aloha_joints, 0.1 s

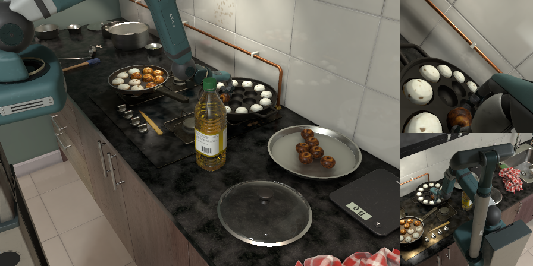R joints -8 64 100 -39 0, 677 106 70, 31 4 -95, 94 14 31, 14, tips 15 27 124, 15 68 125, 7 44 72. Torso joints 871. Base. Camera 95 -955 708, 35 76 -55, 90 -43 -3
[-0.145, 1.116, 1.748, -0.682, -0.003, 0.15, 0.015, 0.027, 0.124, 0.015, 0.068, 0.125, 0.007, 0.044, 0.072, 0.871, 0.000, 0.000, 0.000]

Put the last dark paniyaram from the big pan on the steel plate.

[-0.146, 1.120, 1.754, -0.702, -0.004, 0.13, 0.015, 0.027, 0.123, 0.016, 0.066, 0.125, 0.007, 0.044, 0.070, 0.871, 0.000, 0.000, 0.000]
